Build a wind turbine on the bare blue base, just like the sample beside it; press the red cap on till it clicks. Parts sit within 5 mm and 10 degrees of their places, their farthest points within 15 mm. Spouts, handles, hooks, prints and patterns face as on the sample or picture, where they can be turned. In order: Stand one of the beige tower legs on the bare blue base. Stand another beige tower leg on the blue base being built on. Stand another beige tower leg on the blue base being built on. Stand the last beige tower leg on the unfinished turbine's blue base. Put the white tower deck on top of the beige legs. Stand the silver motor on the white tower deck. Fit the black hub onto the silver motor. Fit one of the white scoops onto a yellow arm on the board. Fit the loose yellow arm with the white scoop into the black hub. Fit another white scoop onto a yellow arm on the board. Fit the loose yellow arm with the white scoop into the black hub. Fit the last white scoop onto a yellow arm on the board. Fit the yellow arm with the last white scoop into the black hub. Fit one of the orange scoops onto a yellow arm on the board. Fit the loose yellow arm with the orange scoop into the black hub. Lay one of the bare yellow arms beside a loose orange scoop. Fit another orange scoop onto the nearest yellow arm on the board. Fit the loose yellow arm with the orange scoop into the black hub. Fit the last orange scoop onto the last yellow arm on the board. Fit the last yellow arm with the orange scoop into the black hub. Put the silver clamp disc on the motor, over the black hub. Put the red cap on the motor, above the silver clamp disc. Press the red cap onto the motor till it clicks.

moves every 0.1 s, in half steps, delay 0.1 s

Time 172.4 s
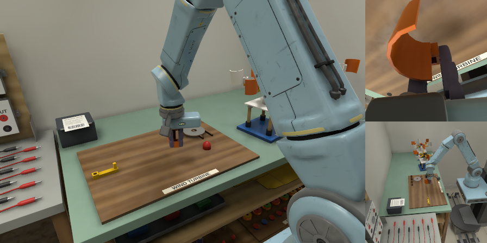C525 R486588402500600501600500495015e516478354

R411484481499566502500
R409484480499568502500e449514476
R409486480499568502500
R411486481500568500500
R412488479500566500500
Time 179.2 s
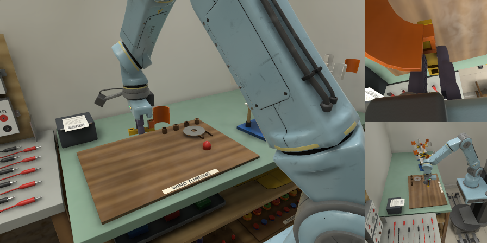C525 R474571403499600500533501406013e509476342

R607450544498520499500
R607452544500520500500
R608450543500520500500
R606448542500518500500
R607450544501518498500
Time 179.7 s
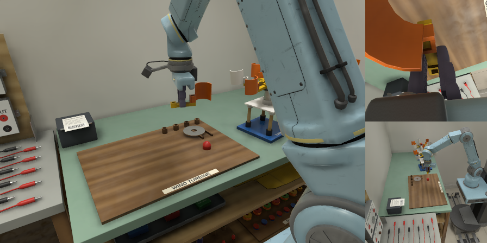C525 R503557414499600500514500401013e523471343

R608450543501520498500
R608450543500520500500
R609448544500520500500
R605450543500520500500
R605452543498520499500
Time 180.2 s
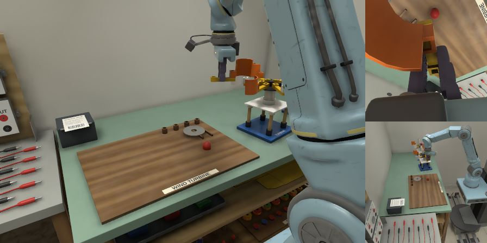C525 R532543426499600500496500400013e532471348

R607450544499520497500
R609450544501520498500
R608454543500518500500
R611464545500520500500
R614482547500520500500
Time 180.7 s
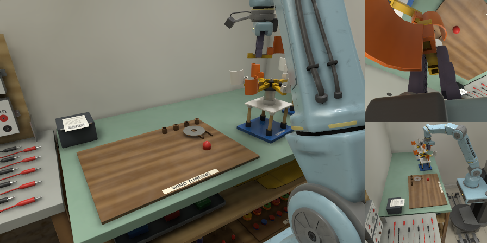C525 R562530438499600499478499403013e541477362

R606514542500518500500
R592554538503516499500
R568584527503512499500
R542602516500508500500
R520596510500504500500
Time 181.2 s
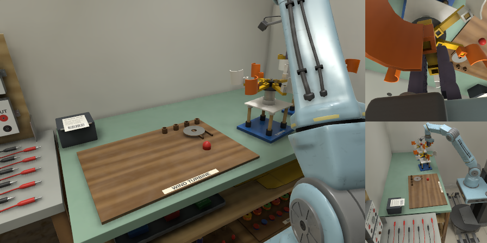C525 R586541448499600500463500407013e550487377

R507568504
R501538498
R498514499
hold
hold
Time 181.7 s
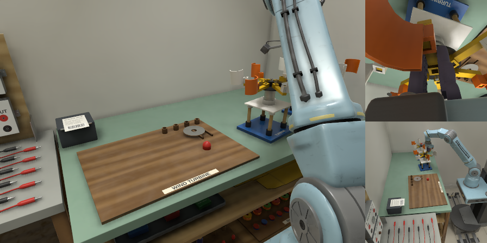C525 R588555449499600500462500407013e549489379

hold
R499502502501502498500
R499504502503502499500
R497506501503502499500
R500506500
R500506500
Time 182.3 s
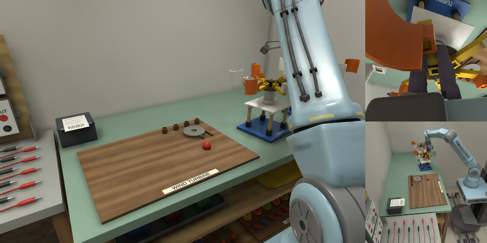C525 R588555449500600502461501408013e548489378

R500506500
R500504500
R500504500
R500506500
R500508500
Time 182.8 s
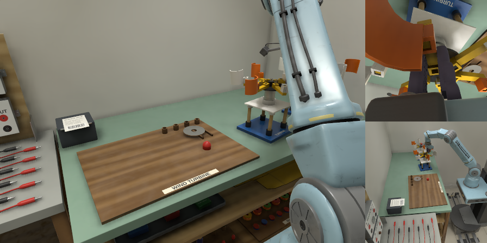C525 R588557449500600502461501408013e548489379

R500508500
R500508500
R500508500
R500508500
R500506500
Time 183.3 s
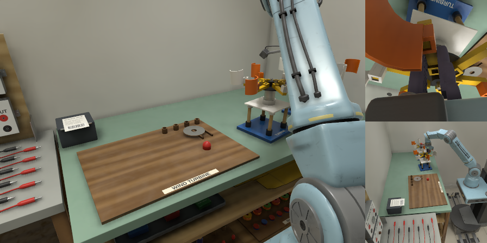C525 R588559449500600502461502408013e548489379

hold
hold
R500502500500500500510
hold
hold
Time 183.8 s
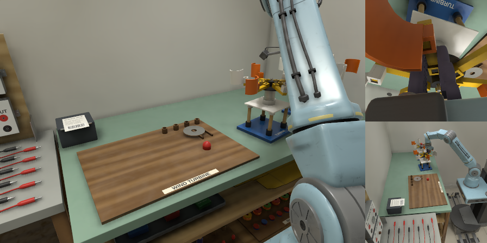C525 R588560449500600502461502408014e548490379

hold
R500496500
R502482501
R501464503
R493438500500496500500
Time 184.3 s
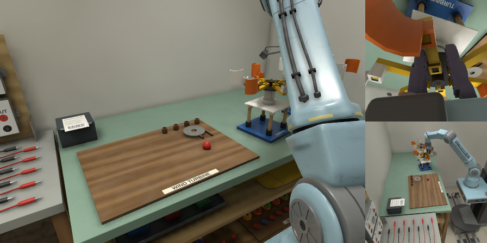C525 R588558449500600502461501408023e548489379

R475424499500492500504
R439442496500482500500
R403470497500470500504
R382488498498462499500
R377492497499460497504
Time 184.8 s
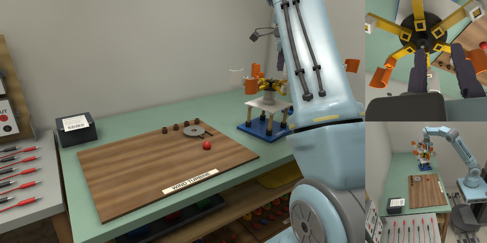C525 R572544449500600502478502402030e541483372

R373496497498460499500
R374496495498460499503
R373504497500460500500
R376514496500462500503
R380534497497462501500
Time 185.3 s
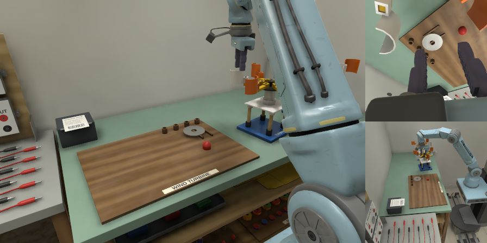C525 R537543448501600501516501401039e529481366

R384554497497464501500
R405578498500470500500
R422598497500476500500
R449612499500484500500
R468620499500490500503
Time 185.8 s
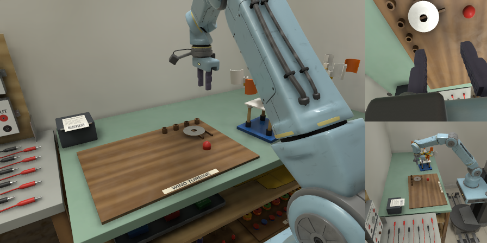C525 R512560447501600500542500409040e520486369

R484622499
R494612501501498503500
R502584501
R503552499500500500500
R499524497
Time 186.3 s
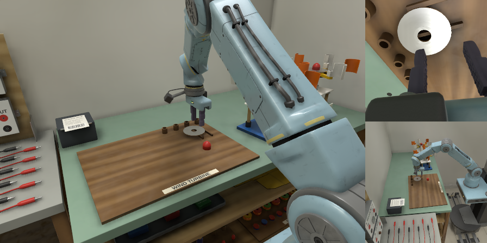C525 R508590447500600500547500412043e514497377

hold
hold
hold
R500512500
R501524498
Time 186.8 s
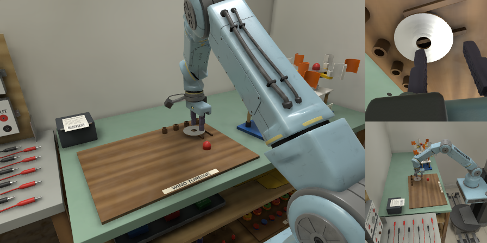C525 R508593446500600500547500411043e514498378

R501530498
R500524500
R500514500
R500504500500500500480
hold
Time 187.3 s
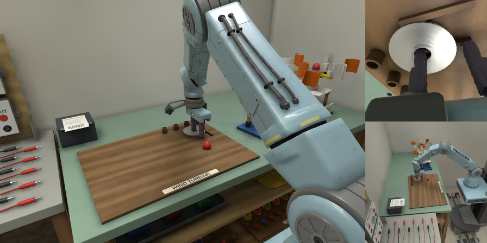C525 R508599446500600500547500412043e513501380

hold
hold
hold
hold
hold
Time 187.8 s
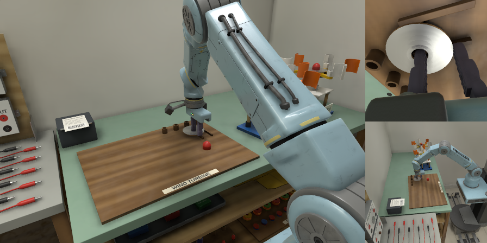C525 R508599446500600500547500412031e513501380

hold
R500498500
R500482500
R502458501
R504420500
R509390501500498500500
R519376500
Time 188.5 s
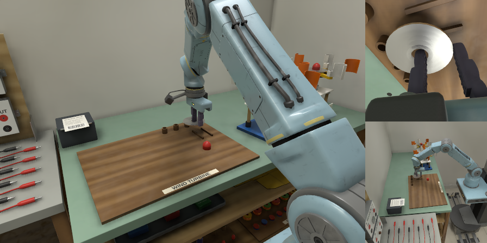C525 R509587446500600500547500412031e515496377

R534376502500498500500
R553382502502496501500
R568390504502496501500
R584404505502494501500
R597416506502494501500
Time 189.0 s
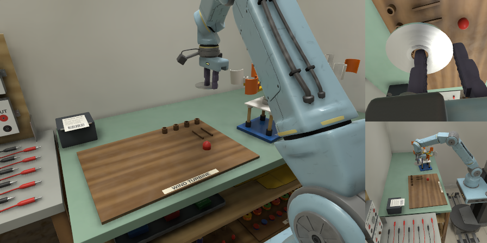C525 R522554447500600501550501413031e524484368

R609428506503494502500
R613440506503492502500
R619450505503492502500
R621456506503492502500
R619476505503492502500
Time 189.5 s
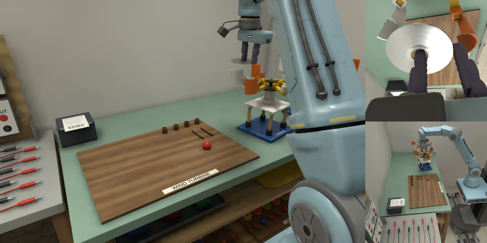C525 R556536449497600504556505418031e543479367

R613506506502492501500
R588550505502494501500
R558582505503496499500
R527578502
R510552499
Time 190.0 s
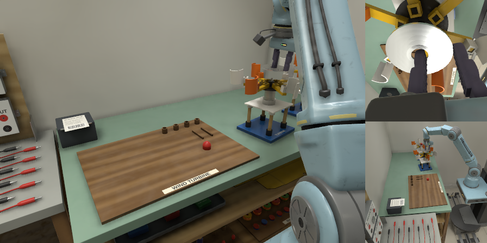C525 R577549450496600506561507421031e552482372

R501526498500500500500
hold
hold
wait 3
R500502500
R500506500
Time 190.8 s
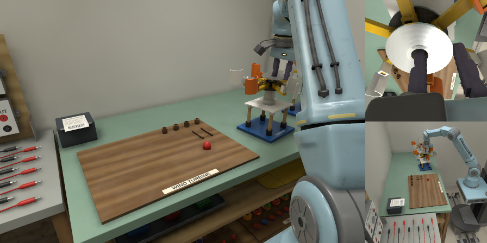C525 R577552450496600506561507421031e552483372

R500506500
R500504500
R500504500
R500506500
R500508500
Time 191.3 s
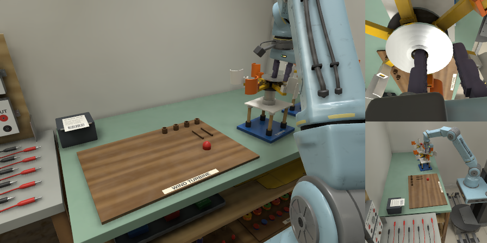C525 R577553450496600506560507421031e552483373

R500510500
R500510500
R500508500
hold
hold
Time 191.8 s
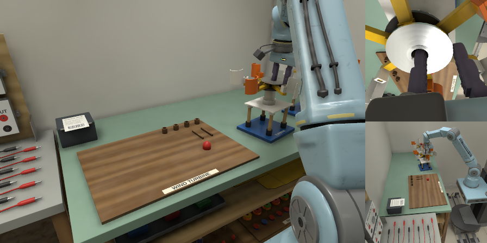C525 R577556450496600506561507421031e552484373

hold
R500500500500498500510
R500500500500498500505
hold
hold
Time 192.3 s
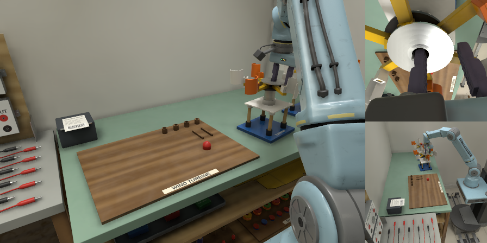C525 R577556450496600506561507421036e552484373

R500500500504502505500
R500498500513502510500
R501496498516500512500
R501494498516500512500
R502494497511500509496
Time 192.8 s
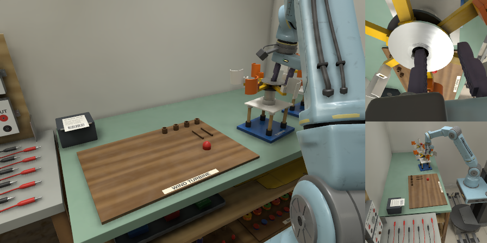C525 R577555450488598516560520422036e555481369

R504496493
R503500495
hold
hold
R500500500500500500491
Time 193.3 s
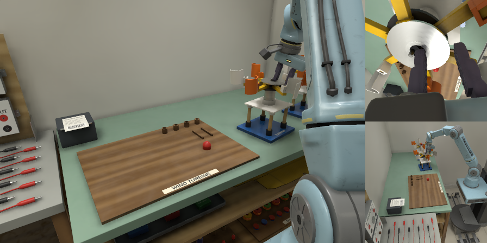C525 R578555449486597518559523423032e556480368

hold
hold
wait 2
R499500502503500502500
R498502503505500503500
R498502503505500503500
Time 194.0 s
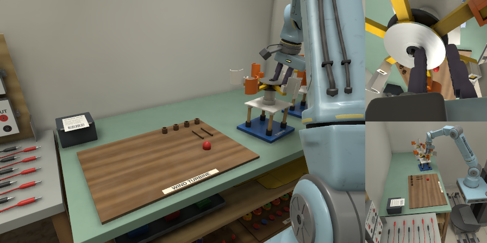C525 R578555449485597519559524423023e556480368

R497502505505500503500
hold
R500500500502500501500
hold
hold
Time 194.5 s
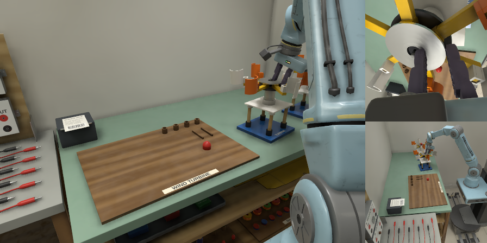C525 R577555450483596522558528424024e557479367

hold
R501492498493500496508
R502484497486500489500
R502478497479500485500
R502474497477500484500
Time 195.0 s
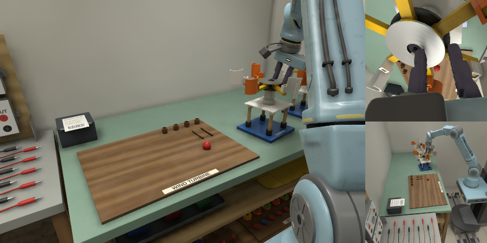C525 R577553449487598517559522423031e555480368

R501464494484500488500
R493456493
R468464483499500497500
R437480476497498498503
R408488467497496498503
